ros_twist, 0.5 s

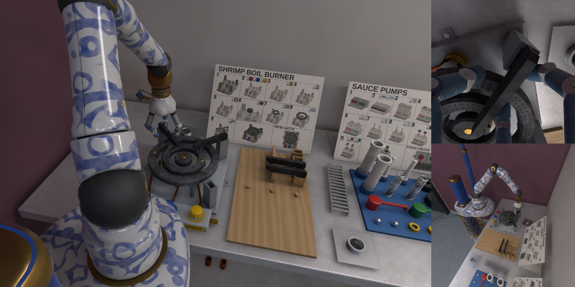R 524 83 120, 3 0 -100, 71 -70 2, 49, tips 0 -31 147, 29 17 147, -29 17 147. Base. Camera -219 -205 701, 77 11 -62, 19 -98 6

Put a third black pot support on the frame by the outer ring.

twist: {linear: {x: 0.001, y: -0.117, z: 0.082}, angular: {x: 0.01, y: 0.00, z: -0.42}}
gripper: {position: 0.046}
thumb: {thumb_x: 0.000, thumb_y: 0.000, thumb_z: 0.000}
index: {index_x: -0.002, index_y: -0.002, index_z: 0.001}
middle: {middle_x: 0.000, middle_y: 0.000, middle_z: 0.000}
cmd_vel: {linear: {x: 0.000, y: 0.000}, angular: {z: 0.000}}
